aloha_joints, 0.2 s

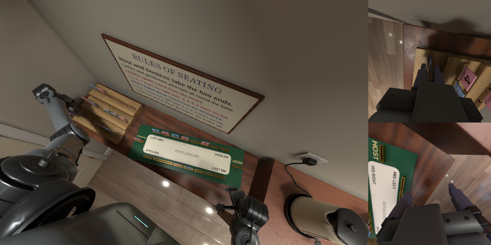R joints -28 13 -17 132 16 -102 49, 252 -204 935, 0 0 -100, -69 -73 0, 94. L joints 10 35 74 48 8 -84 12, 166 811 873, 0 0 -100, 99 10 0, 20. Torso joints 565. Base. Camera 207 31 1673, 31 20 -93, 55 -84 0
[0.175, 0.603, 1.288, 0.839, 0.131, -1.466, 0.206, 0.21, -0.482, 0.232, -0.296, 2.304, 0.271, -1.786, 0.861, 1.00, 0.565, 0.000, 0.000, 0.000]

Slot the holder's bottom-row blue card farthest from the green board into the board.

[0.180, 0.611, 1.290, 0.800, 0.128, -1.432, 0.207, 0.21, -0.482, 0.233, -0.297, 2.304, 0.271, -1.786, 0.861, 1.00, 0.565, 0.000, 0.000, 0.000]
